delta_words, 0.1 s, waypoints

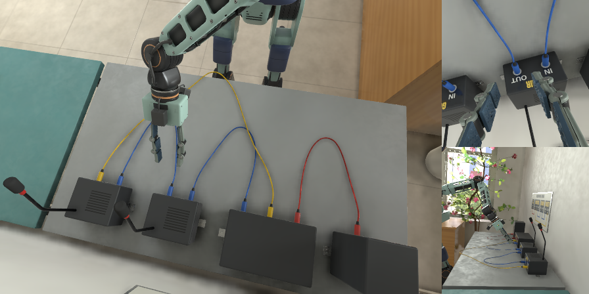R -185 626 155, -13 77 -62, 98 0 -21, 52. Base. Camera 761, -6 96 28, 100 6 0

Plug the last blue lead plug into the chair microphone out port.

R right 4 up 16 away 17 tipaway 0 open 21 B500500500
